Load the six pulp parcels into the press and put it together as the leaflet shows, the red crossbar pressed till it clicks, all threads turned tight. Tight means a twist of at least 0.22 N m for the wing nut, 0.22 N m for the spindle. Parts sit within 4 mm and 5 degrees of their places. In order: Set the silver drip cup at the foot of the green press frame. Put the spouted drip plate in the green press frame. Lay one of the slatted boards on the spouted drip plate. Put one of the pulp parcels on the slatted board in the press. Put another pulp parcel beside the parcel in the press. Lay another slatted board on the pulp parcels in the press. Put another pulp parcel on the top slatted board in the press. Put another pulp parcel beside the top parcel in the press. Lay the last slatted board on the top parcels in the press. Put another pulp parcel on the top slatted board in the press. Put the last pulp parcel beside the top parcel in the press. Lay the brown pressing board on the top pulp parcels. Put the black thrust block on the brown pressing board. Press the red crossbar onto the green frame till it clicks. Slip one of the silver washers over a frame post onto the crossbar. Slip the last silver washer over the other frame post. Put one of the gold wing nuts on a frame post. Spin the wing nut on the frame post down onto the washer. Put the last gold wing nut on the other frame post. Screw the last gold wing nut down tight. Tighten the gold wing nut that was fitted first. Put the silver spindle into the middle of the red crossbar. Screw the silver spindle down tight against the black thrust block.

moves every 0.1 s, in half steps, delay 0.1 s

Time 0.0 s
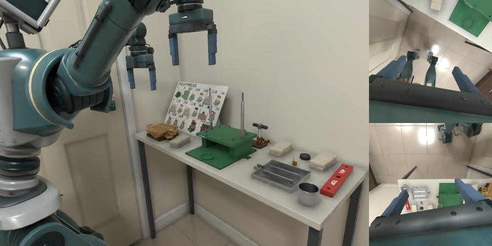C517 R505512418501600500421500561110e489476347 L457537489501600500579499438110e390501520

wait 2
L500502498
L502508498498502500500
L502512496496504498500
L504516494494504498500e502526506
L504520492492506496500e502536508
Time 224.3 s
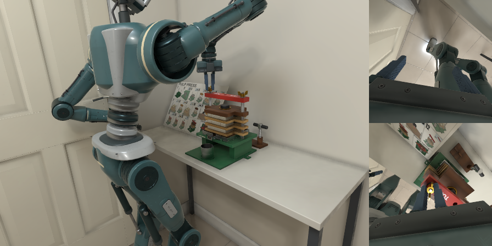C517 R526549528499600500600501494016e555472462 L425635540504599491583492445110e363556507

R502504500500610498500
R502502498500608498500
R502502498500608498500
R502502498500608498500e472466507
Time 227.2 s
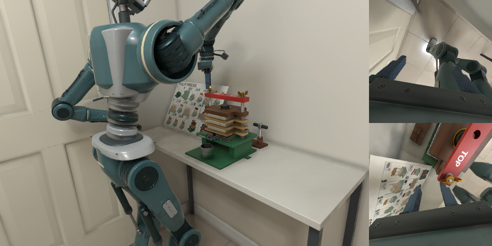C517 R527548539500600500486500401044e542463473 L425635540504599491583492445110e363556507

R523502469500462500500
R501500454500462500500
R477500455500462500500
R459500465500460500500
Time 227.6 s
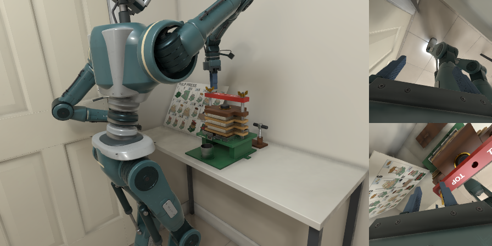C517 R531548534500600500514500401044e548464467 L425635540504599490583492445110e363556507

R447500478498462500500
R440500490498462500500
R446500512500462500500
R463502531500462500500
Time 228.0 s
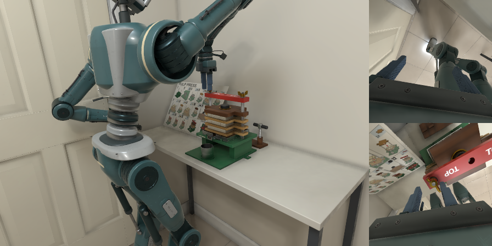C517 R521548529500600500542500409044e547462466 L425635540504599490583492444110e363556507

R487502540500462502500
R509502538500462502500
R525500531500462500500
R535500521500460500500
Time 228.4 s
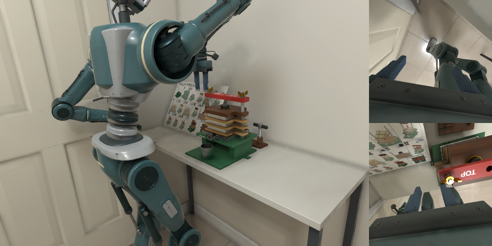C517 R518549536500600500569500427044e546468472 L425635540504599491583492444110e363556507

R540500499500460500500e518510485
R537502473500462500500
R519500455500462500500
R500500446500462500500
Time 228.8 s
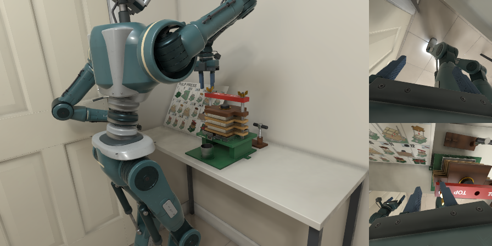C517 R525549535500600500585500447044e550469469 L425635540504599490583492445110e363556507

R482500445500462500500
R471502447498462500500
R459500467498462500500
R452500493500460500500
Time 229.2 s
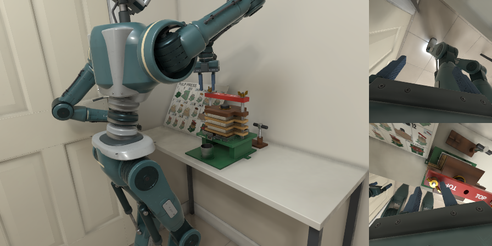C517 R522549524500600500597500474044e554468461 L425635540504599490583492445110e363556507

R460500517500460502500
R475500531498462502500
R493500540500462500500
R507502540500462500500
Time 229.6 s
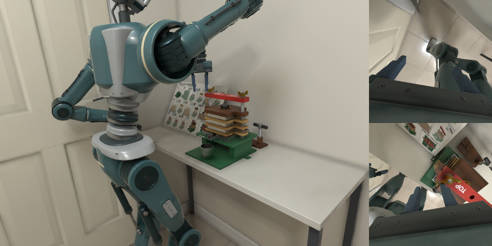C517 R515549526500600500600500503044e552470466 L425635540504599491583492444110e363556507

R527502529500462500500
R544502511500462500500
R546500485500462500500
R541500463500462502500e525502453
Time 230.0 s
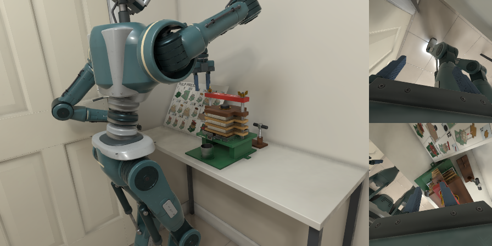C517 R520549532500600500595500531044e553474468 L425635540504599491583492445110e363556507

R531500449500462500500
R522500445500462500500
R497500448500462500500
R475500459500462500500
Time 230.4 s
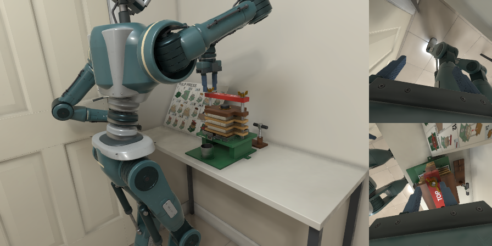C517 R527549521500600501580500560044e559475455 L425635540504599490583492445110e363556507

R463500481498462500500
R460500503498462500500
R463502521498460500500
R473502531500460502500
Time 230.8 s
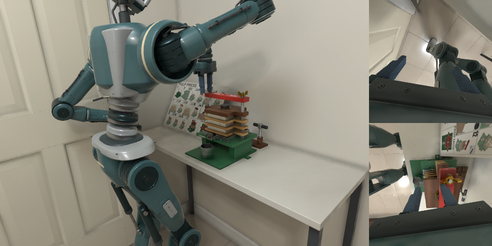C517 R521549518501600500563500578044e559475457 L425635540504599491583492444110e363556507

R495500540500460502500
R521500541500462500500
R539500523500462500500
R548502503502464500500
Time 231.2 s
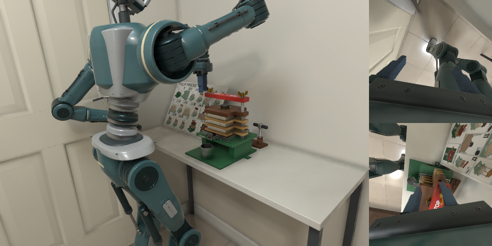C517 R519549525500600500537500593044e557478463 L425635540504599491583492444110e363556507

R536502495502478500500
R516500496500492500500
hold
R500500500
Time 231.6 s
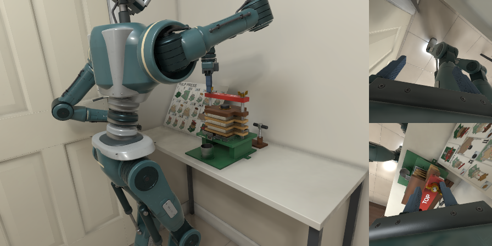C517 R526549525500600500520500598044e560480460 L425635540504599491583492445110e363556507

R500500500500498500500
R500502502500486500500
R500502506500472500500e498500506
R502502508500458500500
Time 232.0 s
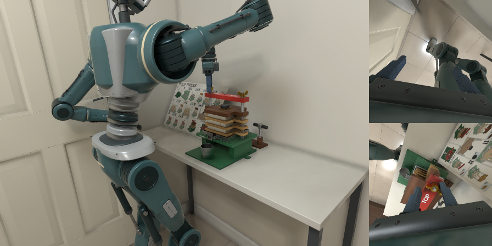C517 R526550526500600500513500599044e560481461 L425635540504599491583492445110e363556507

R502502508500452500500
R502504508500458500500
R502504506500468500460
R502502504500482500460
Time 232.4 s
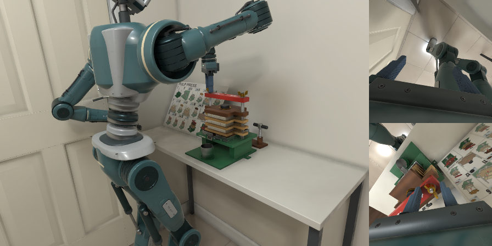C517 R526550527500600500485500599044e560482462 L425635540504599491583492444110e363556507

R500500500500494500461
hold
hold
hold
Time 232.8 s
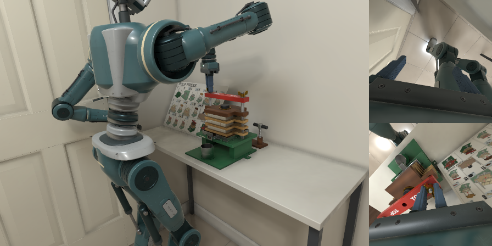C517 R526550527500600500476500597017e560483462 L425635540504599491583492444110e363556507

hold
hold
R500500502500532500500
R500500502500564500500
R500500502500588500500e492480502
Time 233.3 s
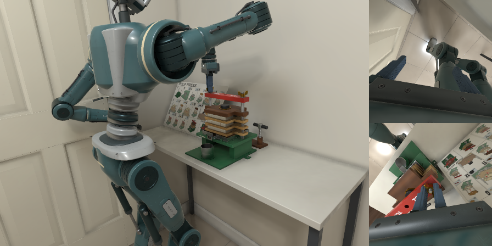C517 R526550527500600500492500600016e560482462 L425635540504599491583492445110e363556507

R500500500500602498500
R500500500500606498500
R500500500500606498500
R500500500500606498500e490476502
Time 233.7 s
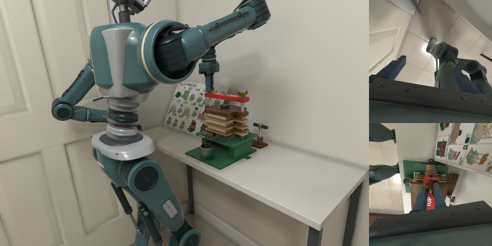C517 R526550528500600500562500579016e558479462 L425635540504599490583492445110e363556507

R502500500502606498500
R500500500502608498500
R500500500500608498500
R500500500500608498500e484472504
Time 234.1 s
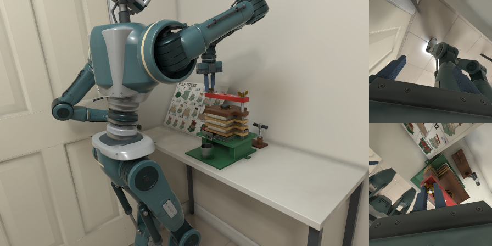C517 R526550528499600500600501502016e556473463 L425635540504599491583492444110e363556507

R500500500500608498500
R500500500500608498500
R500498500500604498500
R500498500500594498500e482472503
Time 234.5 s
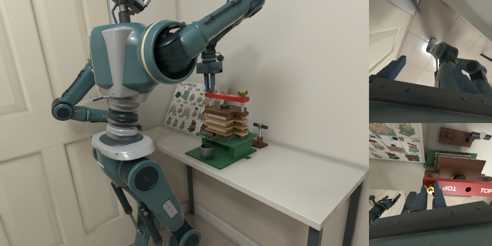C517 R526551528500600500572500431016e553468463 L425635540504599491583492445110e363556507

R500498500500580498500
R500498500500548500500
R500498500500520500500
hold
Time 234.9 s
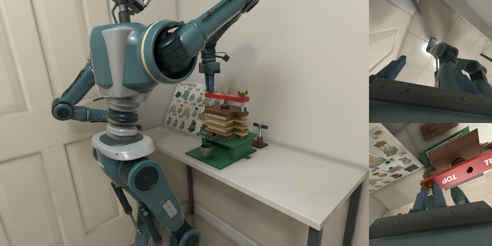C517 R526551528500600500544500410017e550465464 L425635540504599490583492445110e363556507

hold
hold
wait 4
R500498500500504500518
hold
